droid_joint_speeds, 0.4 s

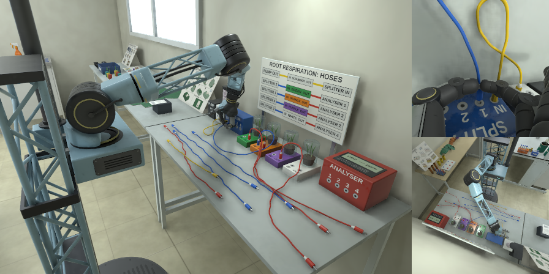R joints 10 73 52 78 -46 43 -49, 815 360 44, 2 35 -94, -7 94 34, 1, tips 0 -15 158, 30 116 164, 0 9 160, -30 116 164. Torso joints 605. Base. Camera -23 -839 659, 46 78 -43, 86 -51 0

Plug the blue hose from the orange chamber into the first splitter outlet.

[-0.01, 0.01, 0.00, -0.02, 0.00, 0.01, -0.01, 1.00, 0.000, 0.005, -0.001, 0.000, -0.004, 0.004, 0.000, -0.004, -0.003, 0.000, -0.004, 0.002, 0.000, 0.000, 0.000, 0.000]
